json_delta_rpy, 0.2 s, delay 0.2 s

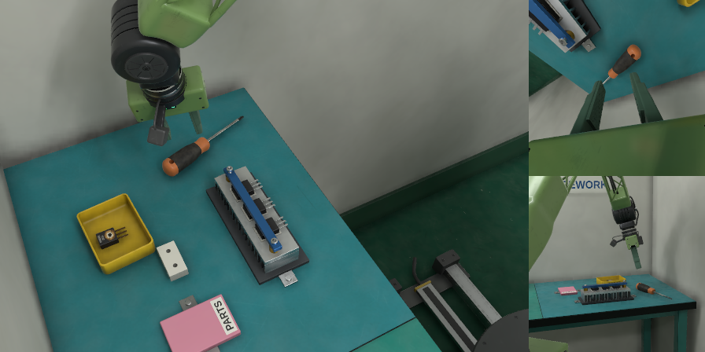R 878 -93 108, -2 -27 -96, 94 33 -11, 42. Base. Camera 625 533 769, 12 -64 -76, -99 -17 -1

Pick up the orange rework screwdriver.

{"arm": {"position": {"x": 6.0, "y": -1.3, "z": -1.1}, "rotation": {"roll": 3.6, "pitch": -1.7, "yaw": -13.4}}}
